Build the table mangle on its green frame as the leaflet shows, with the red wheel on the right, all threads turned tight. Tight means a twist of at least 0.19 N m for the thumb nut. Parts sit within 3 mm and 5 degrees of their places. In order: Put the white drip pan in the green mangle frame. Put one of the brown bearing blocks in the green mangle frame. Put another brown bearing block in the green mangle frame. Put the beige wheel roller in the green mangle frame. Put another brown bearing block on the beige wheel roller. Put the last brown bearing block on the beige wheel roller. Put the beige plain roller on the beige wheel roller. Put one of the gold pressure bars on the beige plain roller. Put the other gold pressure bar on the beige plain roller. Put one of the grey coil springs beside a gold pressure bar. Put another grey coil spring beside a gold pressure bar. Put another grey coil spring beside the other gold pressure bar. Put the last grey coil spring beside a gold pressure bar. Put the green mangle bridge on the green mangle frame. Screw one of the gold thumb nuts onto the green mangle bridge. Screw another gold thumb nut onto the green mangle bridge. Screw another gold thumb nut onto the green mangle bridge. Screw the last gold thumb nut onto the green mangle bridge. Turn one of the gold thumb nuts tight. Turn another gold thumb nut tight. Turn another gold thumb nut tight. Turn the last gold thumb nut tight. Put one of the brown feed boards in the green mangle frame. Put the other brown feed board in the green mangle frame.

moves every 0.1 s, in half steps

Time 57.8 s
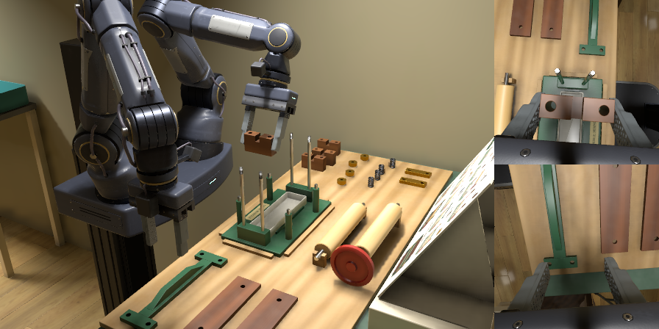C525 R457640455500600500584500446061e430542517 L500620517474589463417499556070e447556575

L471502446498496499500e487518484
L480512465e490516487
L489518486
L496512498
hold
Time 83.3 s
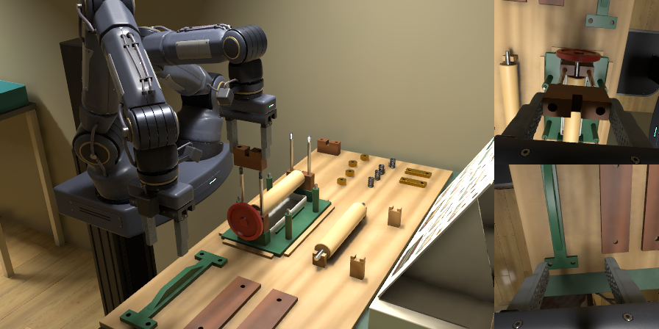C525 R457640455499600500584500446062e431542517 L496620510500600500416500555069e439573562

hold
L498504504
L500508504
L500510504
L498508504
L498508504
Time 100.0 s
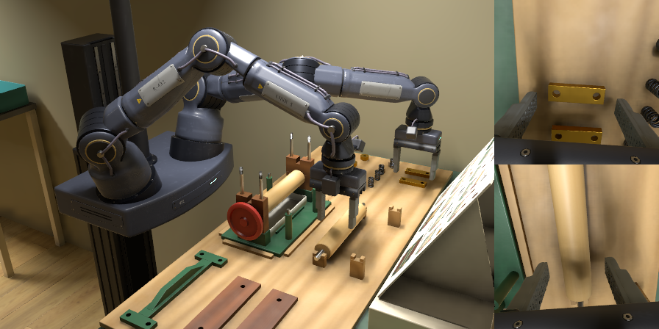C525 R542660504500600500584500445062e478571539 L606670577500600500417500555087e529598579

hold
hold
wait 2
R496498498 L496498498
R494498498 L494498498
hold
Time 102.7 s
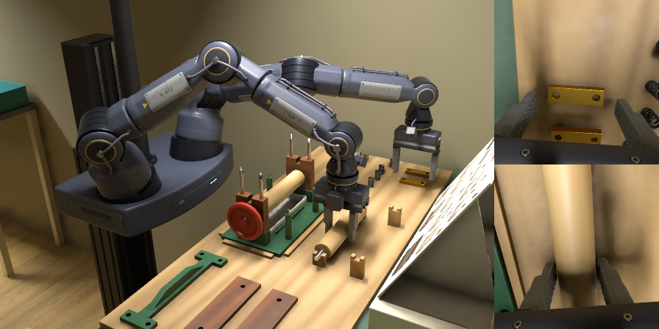C525 R545673510500600500584500446040e483578541 L606670577500600500417500555087e528598579

hold
hold
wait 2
R498476499
R497450501499500497500e492482509
R491420505
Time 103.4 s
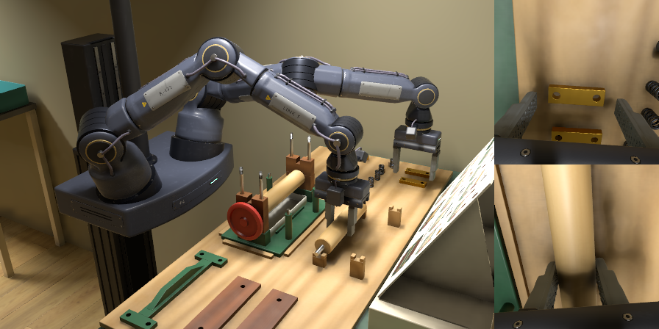C525 R546668510500600500584500446039e481575542 L606670577500600500417500555087e528598579

R480402511500500500500
R465396520
R452404529
R445406535
R443410536
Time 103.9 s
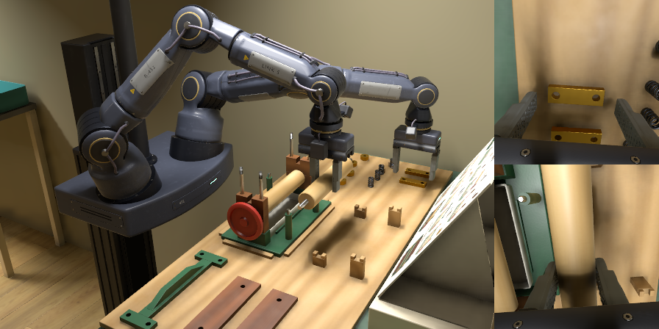C525 R537645515501600500584499446039e467558548 L606670577500600500417500555087e528598579

R438416538
R431426542
R423450547
R419476550
R433492543
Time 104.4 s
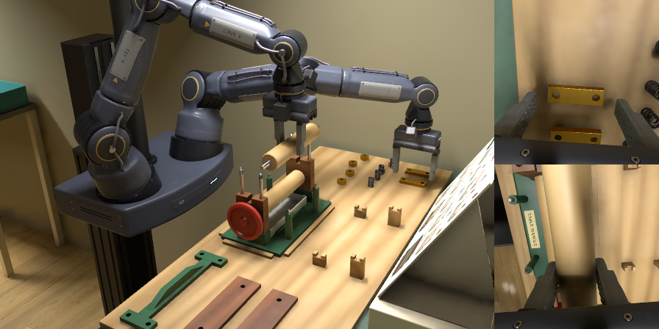C525 R517627528501600500584499446039e446544554 L606670577500600500417500555087e528598579

R452498531e462486518
R474500515 L498498499
R489500504
hold
hold
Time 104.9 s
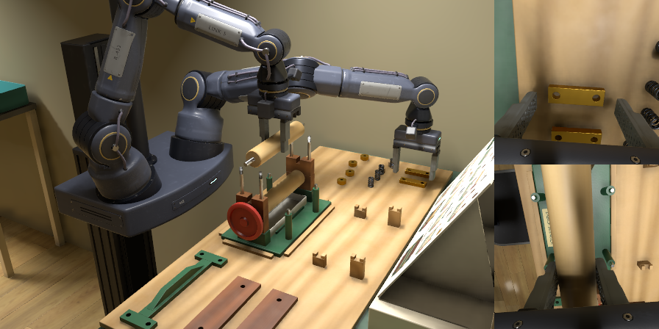C525 R510627532500600500584500446039e440542556 L606670577500600500417500555087e528598579

R497510501
R497528501
R497550501
R498564499
R498560499
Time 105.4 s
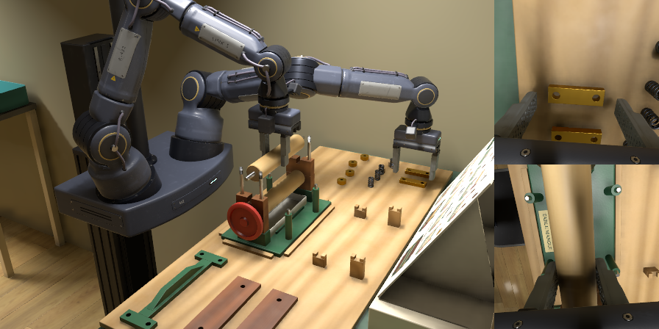C525 R511638533500600500584500446039e445544557 L606670577500600500417500555087e528598579

R497548501
R497538501
R497532501
R498522499
R498514499
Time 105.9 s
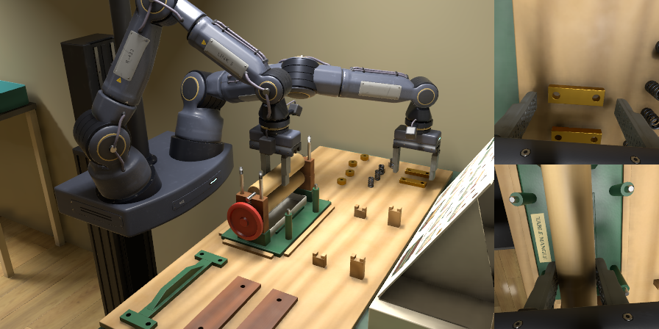C525 R511649533500600500584500446039e450546557 L606670577500600500417500555087e528598579

hold
hold
hold
L497510501500498500500
L499524502500496500500
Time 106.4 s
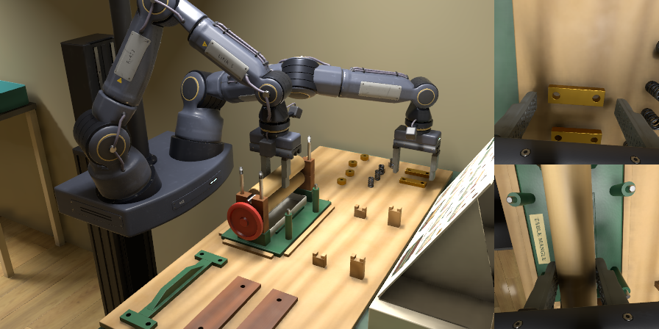C525 R511650533500600500584500446039e450547557 L606671577500600500416500555087e529599579

L499528502
L498522499
L496512498
hold
L497498501
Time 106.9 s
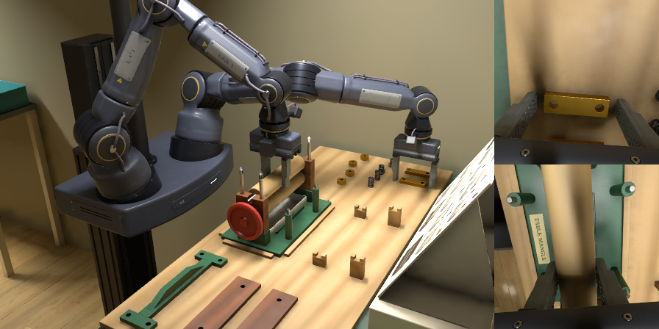C525 R511650533500600500584500446039e450547557 L606676577500600500416500554087e529601579

R496500500500500500513 L497498501500500500469
hold
hold
hold
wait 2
R498494499 L498494499
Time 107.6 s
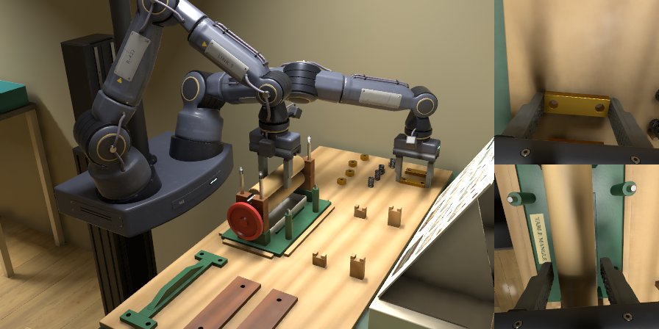C525 R510650533500600500584500446052e450547557 L606676577500600500416500554070e529602579

R498476499 L498476499
R497454501 L496454500e494484499
R497426501 L485430494e486472492
R496404498 L473412486
R492414492 L457414475
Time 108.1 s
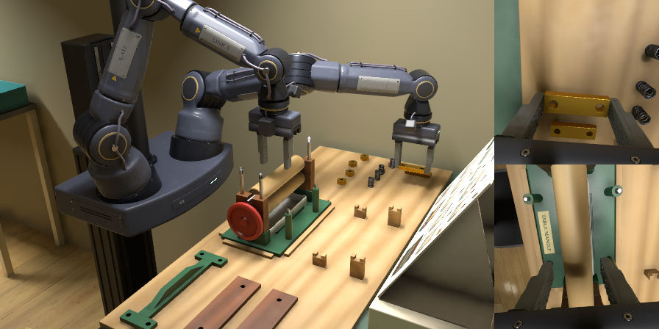C525 R511635533500600500584500446052e443543557 L604662575500600500416500554070e526594577

R486434483 L439424465
R473460462 L429428458
R460482441 L427428457
R447494422 L425430457e430458472
R442498414 L427432457e432464475
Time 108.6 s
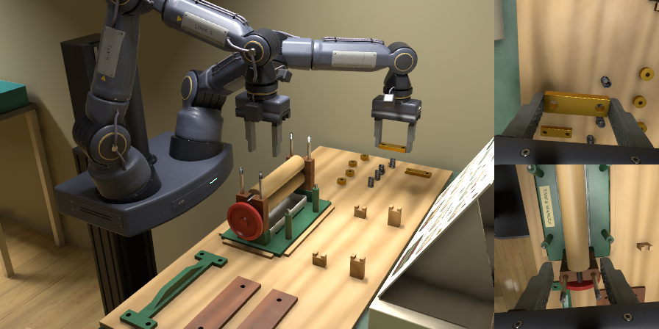C525 R502625520500600500584500446052e435539549 L586643564500600500416500554070e507579568

R438500407 L427430457500500500500e434462482
R436502411 L428432460e435466489
R433512414 L425438457e434470491
R431524418 L422442453e434474491
R429536423 L416458453e429480489
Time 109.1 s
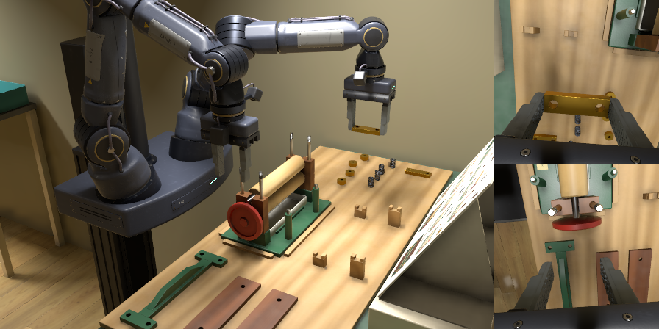C525 R485628495500600500584500446052e427537537 L565625552500600500416500554070e488569564

R428544429500500500497 L410478450e425488487
R428546434 L409492447e425496487
R428546434 L409496447e427500488
R428546434 L408498447e426502490
R428548434 L406498446e429504493
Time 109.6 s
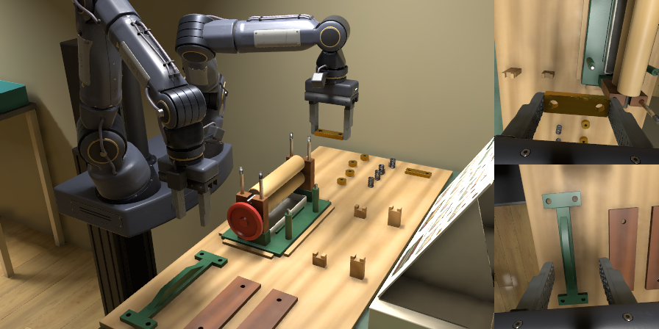C525 R467640478500600501584500446050e425538526 L543623538500600500416500554070e466568561

R431550437 L409498447e434508495
R435554443 L409498447e437510499
R450566459 L408498447e439512500
R469574476 L409498449e445512502
R486564492 L410498450e451512503
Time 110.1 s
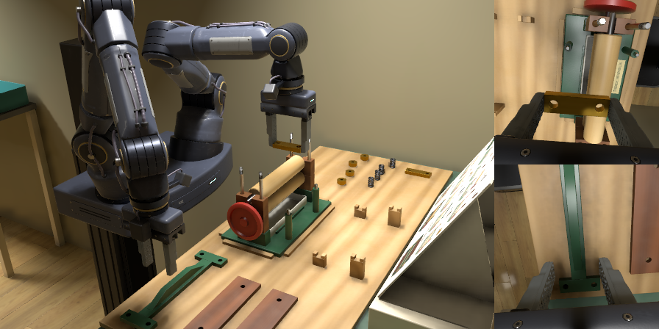C525 R451659462500600501584500446049e432544513 L515623521500600500416500554070e448570561

R497550503 L410498450e455514502
R499526506 L421498457e462514501
R500506504 L437502464
L462512481
L482518492
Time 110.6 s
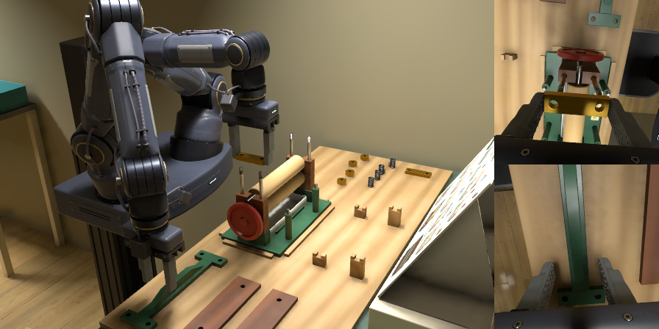C525 R450666462500600501584500446049e436546510 L497624510500600500416500554070e438574561

L496512500
hold
hold
hold
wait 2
R502498505 L502498505
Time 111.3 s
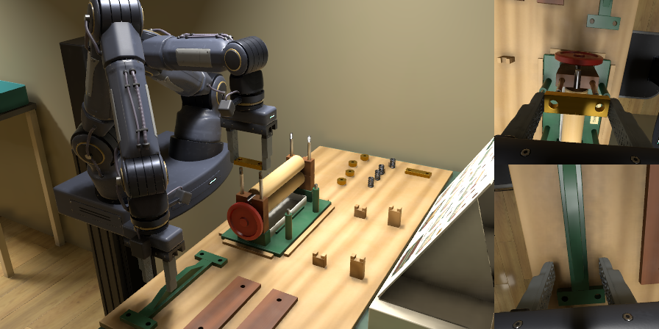C525 R450666462500600501584500446049e436546510 L496626510500600500416500554070e438574561

hold
hold
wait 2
L498502504
L498508506
L498510506
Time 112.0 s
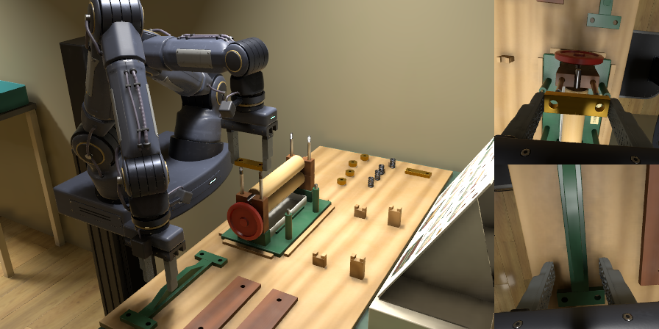C525 R451666462500600501584500446049e436546510 L496627510500600500416500554070e437575561

L498510506
L498510504
L499508502
L499508502
hold
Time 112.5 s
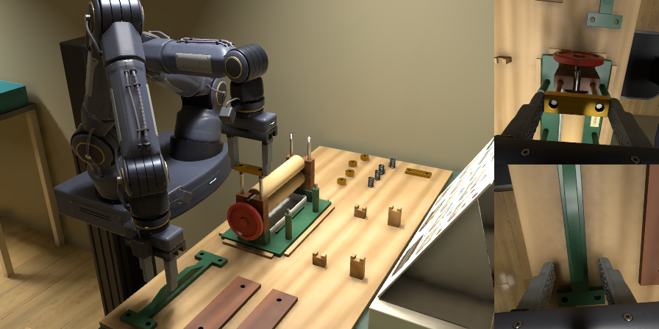C525 R451666462500600501584500446049e436546510 L496630510500600500416500554070e437576561

hold
hold
L498516504
L498538504e492520492
L499552502498500499500e490526489
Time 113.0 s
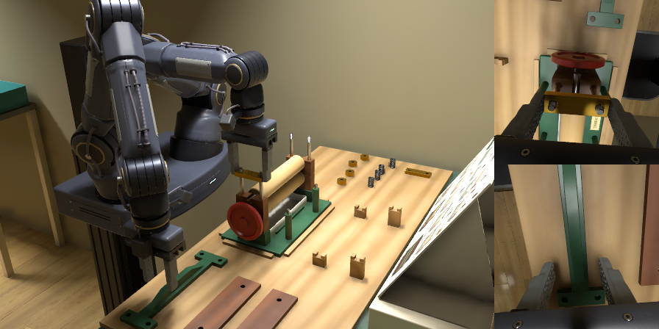C525 R451666462500600501584500446049e436546510 L496634510500600500416500554070e436578560

L501554503e492524488
L501542503e495518491
L498526504500500500510e498512495
L498510504e502506496
hold
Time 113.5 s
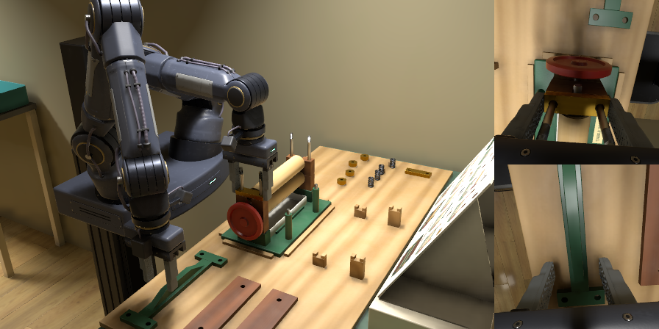C525 R451666462500600501584500446049e436546510 L496644510500600500416500554070e434582558

hold
hold
hold
L499494502
L499478502
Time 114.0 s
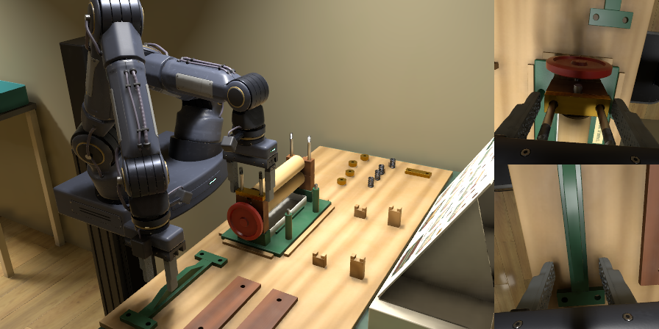C525 R451666462500600501584500446049e436546510 L496644510500600500416500554080e434582558

L500458504
L500434504
L500418504e512470512
L506432516e510476511
L516454529e510478511
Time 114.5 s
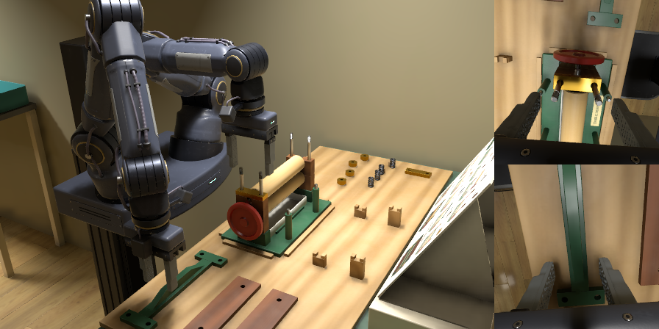C525 R451666462500600501584500446049e436546510 L497628511500600499416500554080e436575561

L530474550e508478512
L544490569e508478512
L553498584e510478513
L556498587e515478511
L557498590e521476511
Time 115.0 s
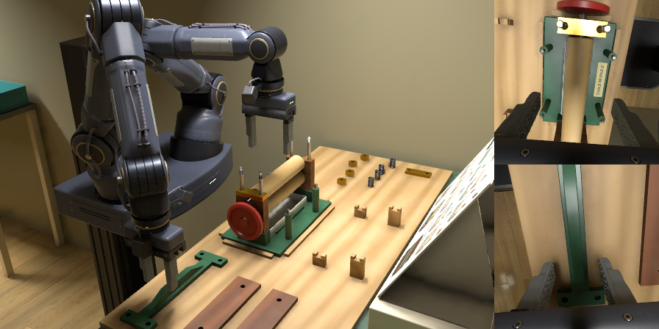C525 R451666462500600501584500446049e436546510 L509625530500600499416500554080e439568565

L558500593500500500500e526476509
L557500590e531478509
L557500590e537478510
L557500590e542478509
L556500587e546478509
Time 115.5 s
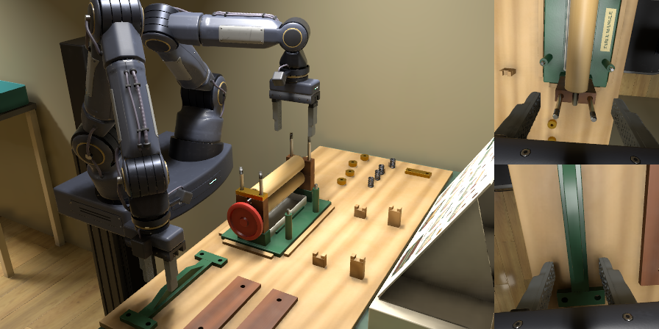C525 R451666462500600501584500446049e436546510 L525625554500600499416500554080e448561568

L562504584e557482505
L569510576e569488502
L580520561e581496498
L587530545500500500503e592506494
L590536533e597516492
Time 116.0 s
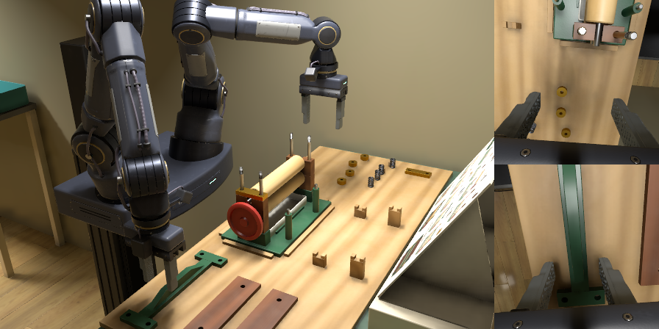C525 R451666462500600500584500446049e436546510 L545630572499600499416500554080e469559569

L594538530e598524495
L595540528
L594540525
L594540525499502497500
L594540525
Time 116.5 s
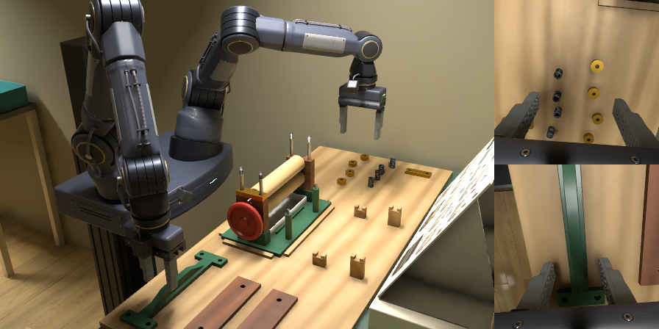C525 R451666462500600500584500446049e436546510 L571641580499600499416500555083e496567570

L594538525501500498503
L593538523e589558521
L594540524e590564528
L593540523498500499505e587564540
L592540525e585568550
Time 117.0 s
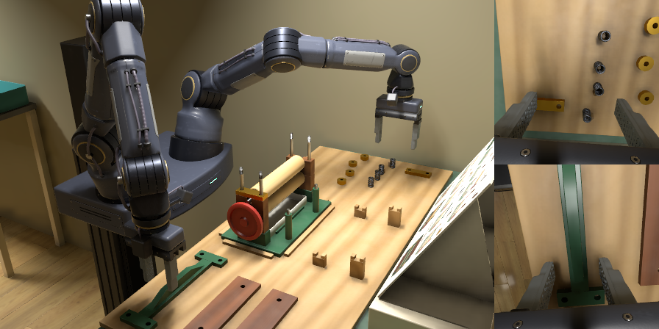C525 R451666462500600500584500446049e436546510 L597652586499600500416499555088e521582578

L586544522
L569554517
L547562512
L524558504
L509546500499500497500
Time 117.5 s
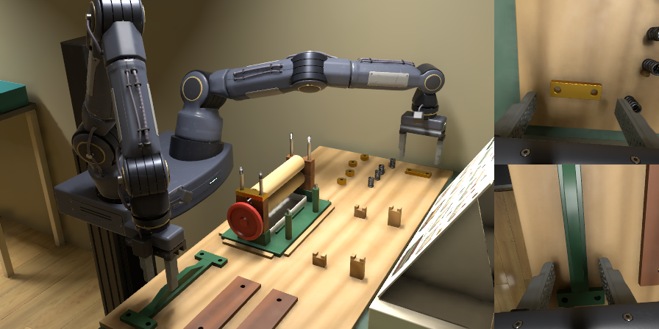C525 R451666463500600500584500446049e436546510 L614667591499600500416499555088e536599591

L501524498
hold
hold
hold
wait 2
L496498498
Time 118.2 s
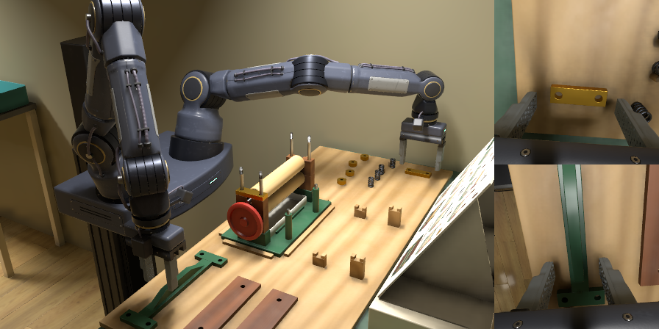C525 R451666462500600500584500446049e436546510 L614670591500600499416500555088e537600590

hold
hold
hold
L496512505
L495524507502500501500
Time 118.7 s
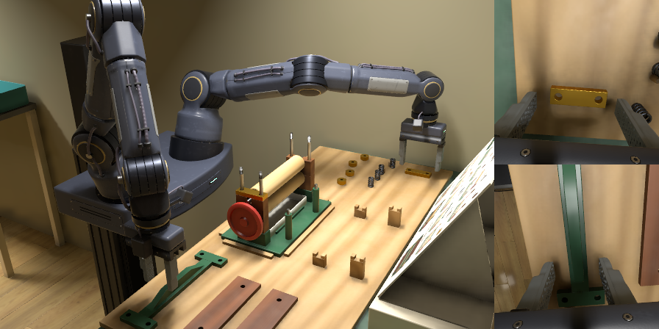C525 R451666462500600500584500446049e436546510 L614670590500600499416500555088e536601590

L496526505
L497522503
L497512501
hold
hold
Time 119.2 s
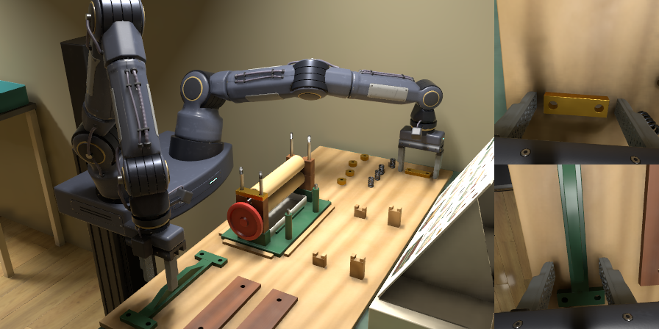C525 R451666462500600500584500446049e436546510 L614676591499600500416499555088e537603590

L497500501501500498468
hold
L497498501
hold
hold
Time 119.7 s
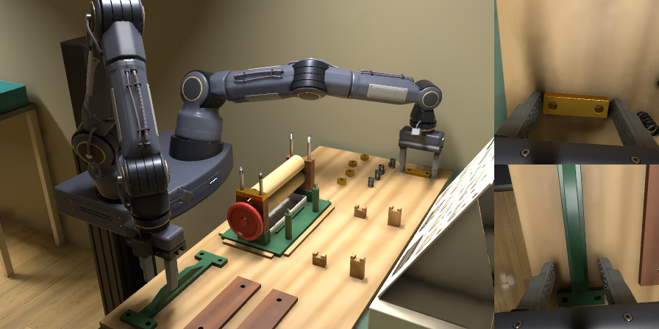C525 R451666462500600500584500446049e436546510 L614676591500600501416500555071e536603589

hold
L497494501
L497478501
L497458501
L488438497e490472493
